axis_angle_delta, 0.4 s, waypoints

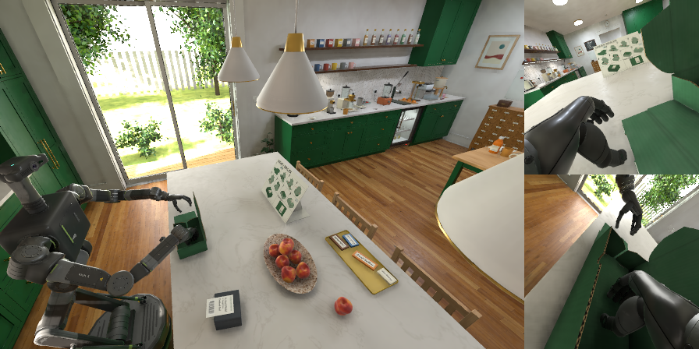R 559 -36 18, 15 -1 -99, 14 99 2, 30, tips 16 24 124, 21 70 125, 4 70 126, -13 70 121, -28 72 109. L 548 291 36, 37 -32 -87, -93 -14 -34, 63, tips 15 -8 124, 21 -86 125, 4 -85 126, -12 -87 122, -27 -88 109. Base. Camera 658 -1024 1042, 29 80 -53, 94 -35 -1

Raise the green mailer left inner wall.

right position: -0.2 -0.2 -1.1; rotation: -0.80 0.59 0.14 0.9; gripper: 3.1; thumb: 0.0 0.0 0.0; index: 0.1 0.1 0.0; middle: 0.0 0.0 0.0; ring: 0.0 0.0 0.0; little: 0.0 -0.1 0.0
left position: 1.1 -1.4 -1.1; rotation: -0.04 0.05 -1.00 1.0; thumb: 0.0 0.1 -0.1; index: 0.0 0.0 0.0; middle: 0.0 -0.1 0.0; ring: 0.0 0.0 0.0; little: 0.0 -0.1 0.0
base: 0.0 0.0 0.0
